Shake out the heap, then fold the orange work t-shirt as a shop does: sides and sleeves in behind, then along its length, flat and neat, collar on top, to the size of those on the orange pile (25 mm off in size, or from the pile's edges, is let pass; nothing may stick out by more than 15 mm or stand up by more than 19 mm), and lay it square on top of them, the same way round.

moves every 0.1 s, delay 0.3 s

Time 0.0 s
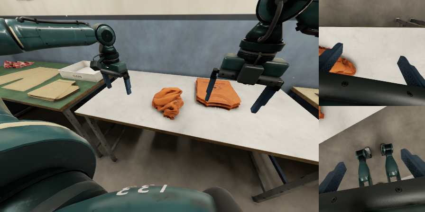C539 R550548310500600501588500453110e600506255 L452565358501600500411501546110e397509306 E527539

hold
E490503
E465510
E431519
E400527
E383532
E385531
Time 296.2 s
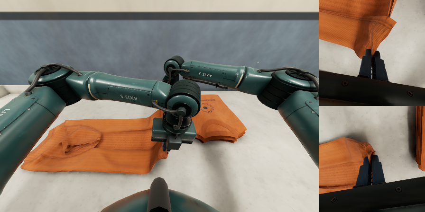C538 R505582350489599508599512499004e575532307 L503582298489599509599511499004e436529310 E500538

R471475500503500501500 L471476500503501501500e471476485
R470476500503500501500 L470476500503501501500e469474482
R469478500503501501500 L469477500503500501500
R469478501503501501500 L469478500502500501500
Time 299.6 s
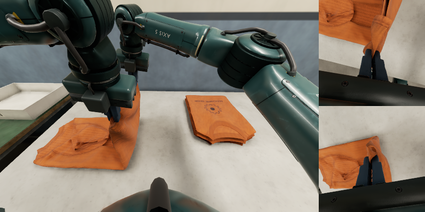C538 R474551352487597521599514496004e544516305 L470550300487597521599514495004e402503288 E500538

R530499503500503500500 L524500503500503500500 B499515515
R530499502500503500500 L525500502500503500500 B499516515
R532500502499503500500 L525500503500503500500 B498517516
R533500502499503500500 L527500503500503500500 B498517517
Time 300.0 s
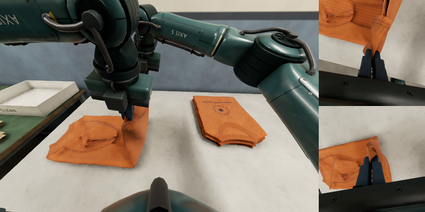C538 R484551353488597521599514491004e554515305 L478550302488597522599514492004e410501292 E500538

R533500501500503500500 L527500502500504500500 B499517518
R533500501500503500500 L528500502500504500500 B499517517
R535500501500504500500 L528500502500504499500e526496503 B499518517
R534500500500504500500 L527500501500503499500 B498518518
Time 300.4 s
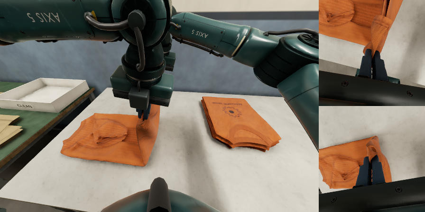C538 R498550354489597521598514487004e566516305 L489550303489597522598514487004e420500296 E500538

R534500499500503500500 L527500500501503500500 B498518518
R533500499500503500500 L528500501501504500500 B498517518
R533500499500503500500 L528500501500504500500 B499517517
R532500499500504499500 L527500500500503500500 B499517517
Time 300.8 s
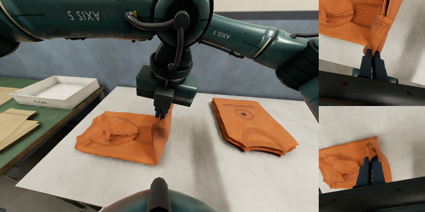C538 R512550354490597522597514482004e578517302 L501550303490597522597514482004e431499297 E500538

R531500499499503499500 L525500499500503500500 B499516516
R530500498500503500500 L524499499500503499500 B499515515
R529500497500503500500 L524500499500503499500 B499515515
R527500498500503500500 L522500499500503500500 B499514514
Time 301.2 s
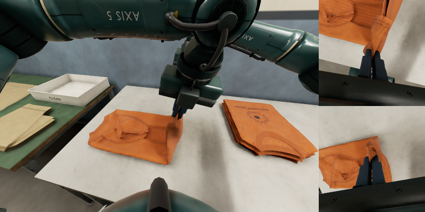C538 R525551354491597523596514477004e588518299 L512550303491597523596514477004e442498298 E500538

R525500498500502500500 L520500499500503500500 B499513513
R523500498500502500500e515499489 L519500499 B499512512
R521500497500502500500 L518500498501502500500 B499511511
R518499497500502500500 L515500499501502500500 B499510510
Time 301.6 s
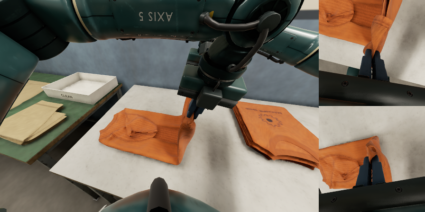C538 R537551353492597523595514473004e596520294 L522550303492597523595514473004e451499297 E500538

R517499498500502500500 L514500499500502500500 B499509509
R515500499 L512500499500502500500 B499508508
R512500499500501500500 L510500499 B499506506
R509500498 L508499499 B500505505
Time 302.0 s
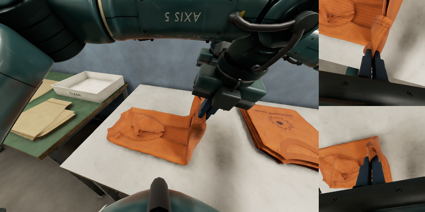C538 R546550351493597523594514470004e602520290 L529550302493597524594514470004e458499296 E500538

R507500499500501500500 L506500499500501500500 B500504504
R504500500 L503500500
R502500500
hold
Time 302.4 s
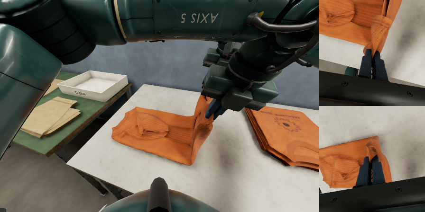C538 R551550351493597523594514469004e605521288 L533550302493597524594514469004e462500295 E500538

hold
hold
hold
hold
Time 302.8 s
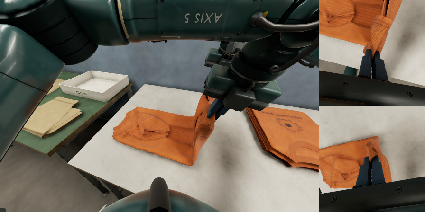C538 R553550351493597523594514468004e606521287 L534550302494597524594514468004e463500295 E500538

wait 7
R494496502 L494496502
R487492504500500499500 L486493504500500499500
R477489507500500498500 L477490506
R471489510500500498500 L471489508499500498500
R469491511500500498500 L469490509
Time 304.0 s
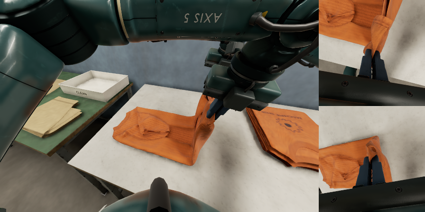C538 R552550351493597523594514468004e605521288 L533550302493597524594514468004e462500295 E500538

R470493511500500498500 L469494510499500498500
R470497511500500498500 L470498509499500499500
R469501511 L469501510498500499500
R469507510499500499500 L469506510498500499500
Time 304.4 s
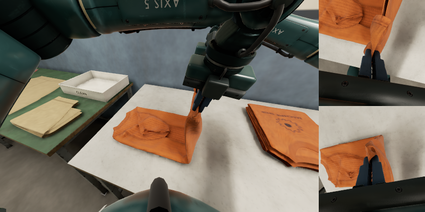C538 R541546354496597523594512468004e595517294 L523545305496597524594512468004e450498297 E500538

R470511511498500498500 L469511511498500498500
R470514511 L470514511498500498500
R470516511499500498500 L470516511498500499500
R472517510499500499500 L472516510498500499500
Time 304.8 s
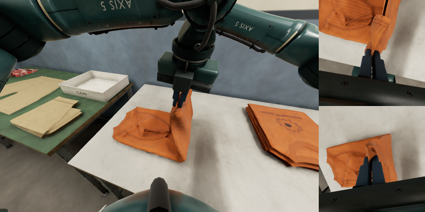C538 R529546359498598522594509468004e583515300 L510546310498598522594509467004e436500299 E500538

R472517509498499499500 L473517509498500499500
R473518509498500499500 L474518509498500498500
R474519509498500498500 L474519509498500499500
R475520509 L474520509498500499500
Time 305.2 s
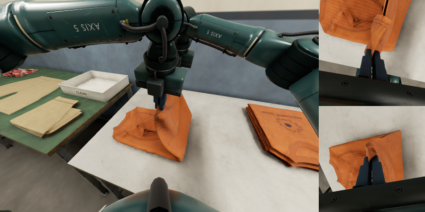C538 R516552364500598519594506467004e570517305 L498552314500598519594506467004e423506300 E500538

R475522509499500499500 L475521508498500498500
R476523508499500498500 L476524508498499498500
R478523507499499498500 L478524508498500499500
R482520506499499499500 L482520506498500499500
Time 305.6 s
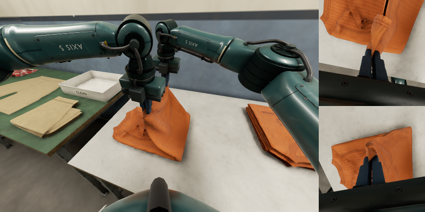C538 R505560368502599516594503467004e556521307 L487560318502599516594503467004e412513299 E500538

R487515505 L487514504
R493508503 L494508502
hold
L500500500
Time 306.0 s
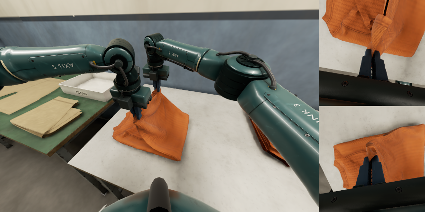C538 R496569371504599514595500468004e543526307 L478569321504599513595500467004e403520297 E500538

hold
hold
hold
hold
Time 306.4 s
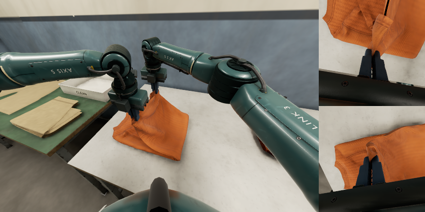C538 R495572371504599514595500468004e540527307 L476572322504599513595500468004e401522297 E500538

R500500500499500499500
R501500500
R502500500 L502500500 B500500501
R506500500500501500500 L504500500500501500500 B500501503
R509500500 L507500500 B500503505
R512500499500502500500 L509500501500502499500 B501504507
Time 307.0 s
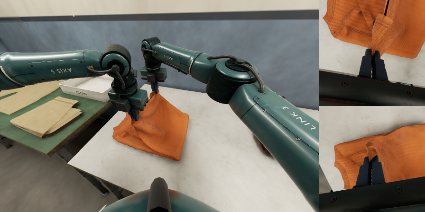C538 R495572371505599513595500468004e539527307 L476571322504599513595500468004e401521297 E500538

R515500499500502500500 L512500501500502499500 B501506510
R519500499500502500500 L515500501500502500500 B501506512
R522500499500503500500 L517500500500503500500 B501507514
R525499498500503500500 L519500500500503500500 B501508516
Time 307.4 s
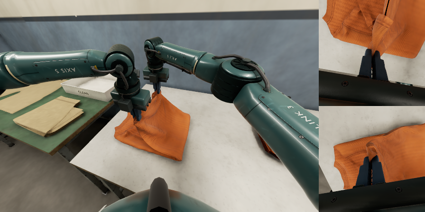C538 R498572371505599513594500466004e544527308 L479571322505599513594500466004e403521298 E500538

R528500498500504500500 L522500501500503500500 B501510518
R529500497499504500500 L523500500500504499500e521495507 B501510519
R532500496499504499500 L525500499500504499500 B501511521
R535500495500504499500 L527500499500504500500 B502512522
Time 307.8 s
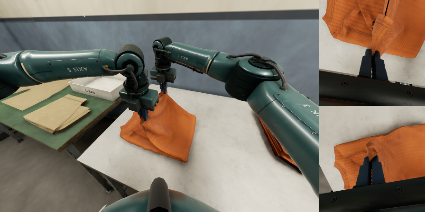C538 R507571371505599513593500462004e554526309 L485571322505599513593500462004e409521301 E500538

R535500495500504500500 L528499499500505500500 B502512523
R536500495500505500500 L529500498500505499500 B502512524
R537500493499505500500e532497491 L530500497500505499500 B501513524
R538499492500505500500 L530500497501505500500 B501513525
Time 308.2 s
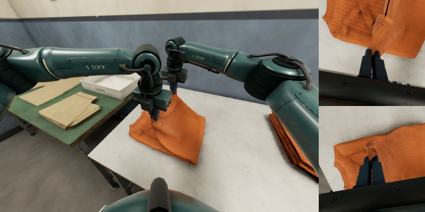C538 R520571369506599513590500457004e567526308 L496571322506599512591500458004e418519304 E500538

R537499492500505500500 L529500497501505500500 B501513525
R538501491500505500500 L530500496500505500500 B502513525
R537501491499505499500 L529500496500505500500 B502513524
R536500491499504499500 L528500495500505499500 B502513524
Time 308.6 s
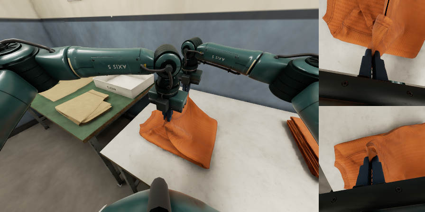C538 R535571366507599512587500451004e581526304 L508571321507599512587500451004e430519307 E500538

R535499490500504500500 L528500495500504499500 B501512524
R533500490500504500500 L527500494500504500500 B501512523
R531500490500504500500 L525500494500504500500 B501511521
R529500490500504500500 L523500494500504500500 B502511520
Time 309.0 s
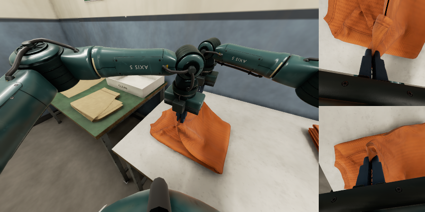C538 R550572362508599511584500445004e593526298 L520572319508599512583500445004e441519308 E500538

R527499490500504500500 L522500495500504499500 B502510519
R524500491499503499500 L520500495500503500500 B501509517
R522500492499503499500 L517499495500503500500 B501507515
R519500493500503500500 L515499495 B501506513
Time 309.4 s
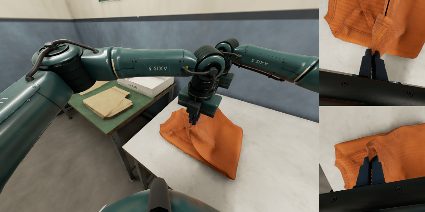C538 R564572358508599511580500440004e603527292 L531572317508599511580500440004e451519307 E500538

R516500494 L513500497500502499500 B501506511
R512500495500501500500 L510500498500502499500 B500505509
R508499496 L507500498 B500504506
R505499498500501500500 L505500498500501500500 B500502504
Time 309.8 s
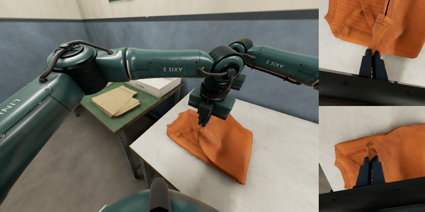C538 R573572354509599511577500436004e609528287 L538571314509599511578500437004e458520306 E500538

R504500499
hold
R500500500
hold
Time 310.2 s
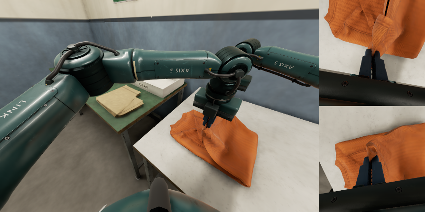C538 R577571353509599511576500435004e611528284 L542571313510599511576500435004e461520305 E500538

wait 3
R497503503499500500500 L498503502499500500500
R494508506 L495508505
R490513510498500499500 L491513509497500500500
R488516512497500499500 L489516510496501499500
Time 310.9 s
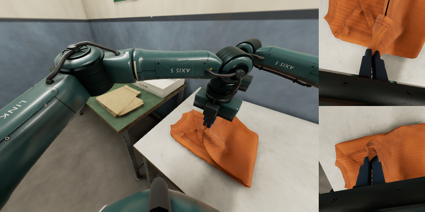C538 R577571353509599511576500435004e611528284 L542571313509599510576500435004e461520305 E500538

R487519513496500499500 L488518511496500499500
R488520513496501500500 L488519511497500500500
R488520512497501500500 L489520510497500500500
R488519511497500500500 L490520510497501500500
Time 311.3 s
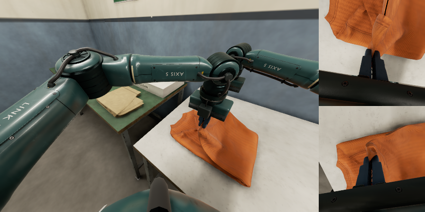C538 R573576356509599507576498435004e607530289 L538576316510599507576497435004e458523307 E500538

R488520511497500500500 L489520510496501500500
R488520511497500500500 L488520510496500500500
R488521511498500500500 L488521510497500500500
R487521511498500500500 L489521510498500500500
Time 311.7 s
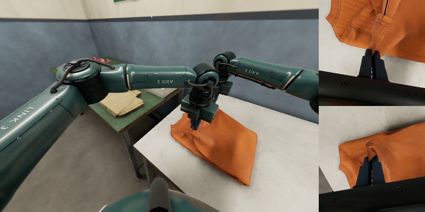C538 R568584361510600502575494435004e600533295 L534584321510599502575494435004e454529309 E500538

R488522509497500500500 L490521509497500500500
R490522508 L490522508497500501500
R492523507499500502500 L491524507499500502500
R493523506500500503500 L493524505500500503500
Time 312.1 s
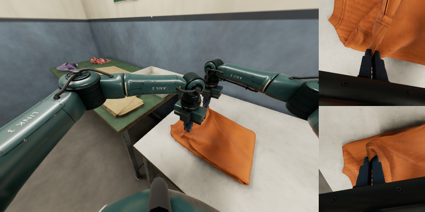C538 R563593366509600498575492435004e592537300 L529593325510600498575491435004e451534310 E500538

R495520504501500504500 L496520503501500503500
R497515502501500503500 L498515502501501503500
R499508501 L499507501
L499503500500500501500
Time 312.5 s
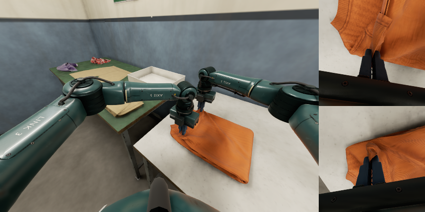C538 R560603369507600496575492435004e586542303 L526603328507600495576492435004e450540310 E500538

hold
L500500500
hold
hold
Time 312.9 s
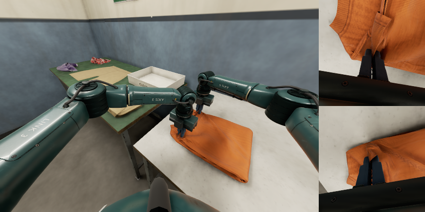C538 R559607370504600496576495435004e586544303 L525607329504600496575494435004e451541310 E500538

R498500502501500502512 L498499503501500501512
R495499505502500503527 L495499505502500502528
R494499505 L493499506502500502500
R493499505501500501524 L493500506501500501530
R493500505501500501500 L494500506
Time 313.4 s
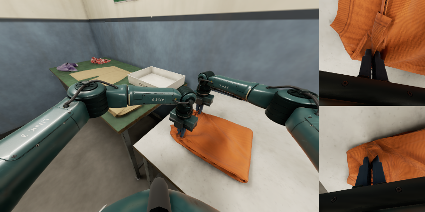C538 R559607370503600497576496435010e586544303 L525607329504600497576495435006e451541310 E500538

R494501505501500501519 L494500506500500501526
R494501505 L494500505
R494500505500500500510 L494500505500500500515
R496501504499500498500 L495502504499500498500
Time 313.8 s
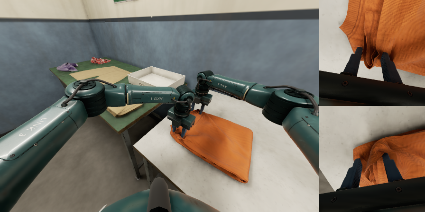C538 R556606372501600499576498435043e584545304 L522606331502600499576498435042e450540310 E500538

R497504503498500497500 L497504503498500497500
R498506502496500496500 L499506501497500496500
R500507501496500495500 L499507501496500495500
R500505500497500496500 L499505500
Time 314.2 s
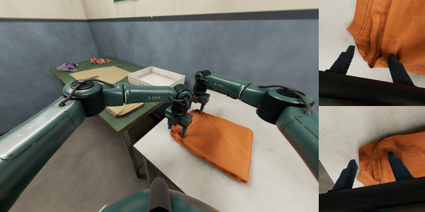C538 R554607374502600499576498435062e581545305 L520607334502600498576497435066e448541310 E500538

hold
hold
hold
R500500500
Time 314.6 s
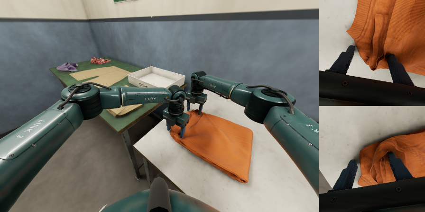C538 R553609375507600494575490435062e573546307 L519609334508600494575490435066e446543311 E500538

L500501500
R501502500 L500502500
R501503500 L500503500
R501504499 L501503500
R500504499 L501504500
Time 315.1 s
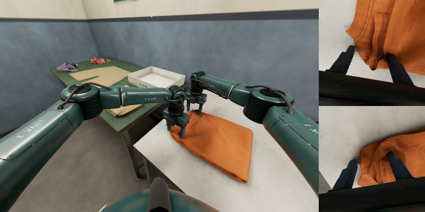C538 R553609374508599493575490435062e573546308 L519609334508600494575490435066e446543311 E500538

R500504500
R500503500 L500503500
R500503500
L500502500
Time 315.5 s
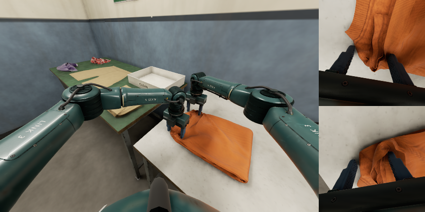C538 R554610374508599493575490435062e573547308 L519610334508600494575490435066e446544311 E500538

R500503500
L500502500
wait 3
R500503500
R500503500500500500495 L500502500500500500490
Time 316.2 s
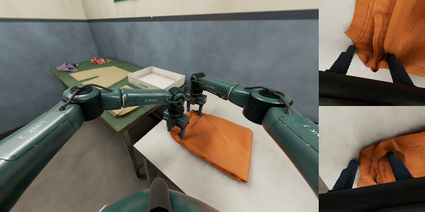C538 R554611374508599493575490435062e573547308 L519611334508599494575490435066e446544311 E500538

R501504500 L500503499500500500490
R501504499500500501491 L501503499500500500490
R501503499 L501502499
R501504499500500501490 L501503499500500501494
R502504498500500500490 L502503499
R501503498500500501494 L501503499500500501492
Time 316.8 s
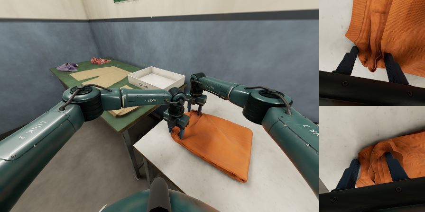C538 R554611374508599493575489435053e573547308 L520611334509599493575489435053e446545311 E500538

R502504499500500501500 L502502498
R501504499500500501496 L501503499500500501493
R502504498 L501503499
R502504498 L501503499
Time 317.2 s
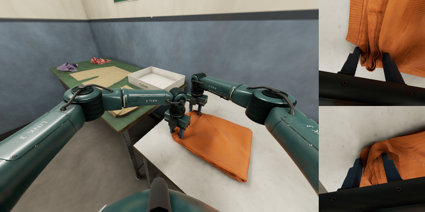C538 R555610373508599493575489435039e575547307 L521611333509599493575489435040e447545311 E500538

hold
hold
hold
L500503499500500501503
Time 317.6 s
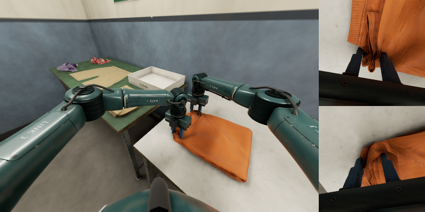C538 R556610373508599493575490435035e577547307 L522611332508599493575489435034e447545311 E500538

hold
L500503500500500500497
hold
L500503500
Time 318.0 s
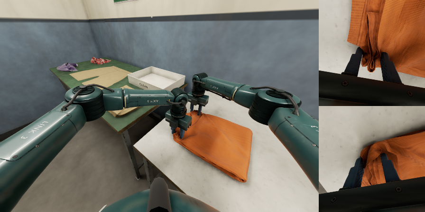C538 R556610373508599493575490435035e577547307 L522611332508599493575490435036e448545311 E500538

R501504499500500500491 L500503500500500501492
hold
R502504499500500500490 L500503500500500501493
R501504499 L501504499
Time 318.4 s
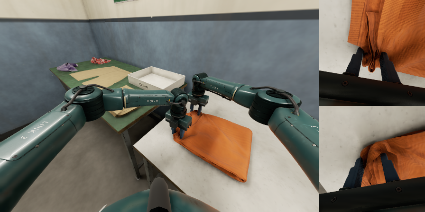C538 R556610373508599493575490435035e577547307 L522611332509599493575489435029e447545311 E500538

R502504498500500501490 L501503499500500501492
R502504498500500501490 L501503499
R503505498500500500492 L501503498500500501492
R503505498499500500492 L502503498500500500492
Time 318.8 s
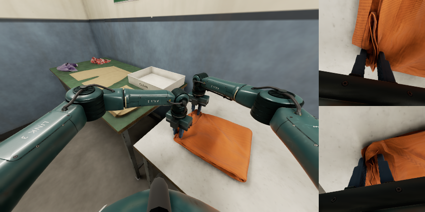C538 R556610372508599494575490435019e578546306 L523611331508599493575489435017e448545311 E500538

R503505498499500500494 L502504498500500500495
R503505498499500500494 L502504498499500501495
R503505499500500500495 L501503498499500501495
R502505500500500500495
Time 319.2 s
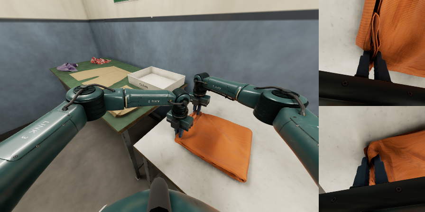C538 R557609372507600494575490435010e580546306 L523610331509599494575489435009e448544311 E500538

hold
hold
hold
hold
R502499500 L500497499500500501500
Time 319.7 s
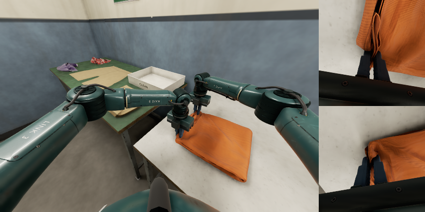C538 R557609371507600494575491435009e581546306 L524610331508599494575489435008e449544311 E500538

R502491499500500500500 L500489499500500502500
R503481499501500501500 L501479499501500502500
R502472499502500502500 L502471500501499502500
R502467498 L503466499502499503500
R503467497501500502500 L503467498502500503500
R504468497501500502500 L504467497502500503500
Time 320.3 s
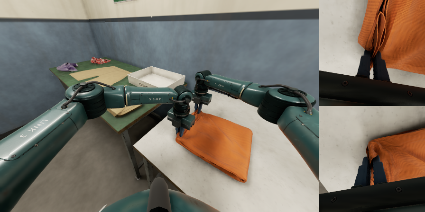C538 R558605371507600494575491435008e582544305 L524606330507600494575491434008e449541310 E500538

R505467496502500502500 L505467496502500502500
R506467495502500502500 L507468494502500503500
R507468494502500502500 L508469493502500503500
R508468494502500503500 L509469492502499503500
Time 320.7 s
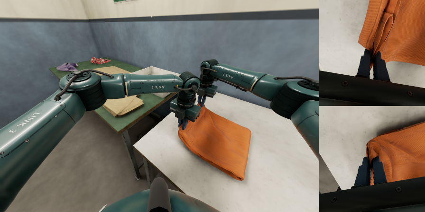C538 R559592370504600496575495434008e587538303 L525592329503600497575496435008e451533310 E500538

R508469493502500503500 L509468492502499502500
R508468493502500502500 L508468492502500502500
R507468492502500502500 L507468493502500503500
R505468493502500503500 L505469495502501503500
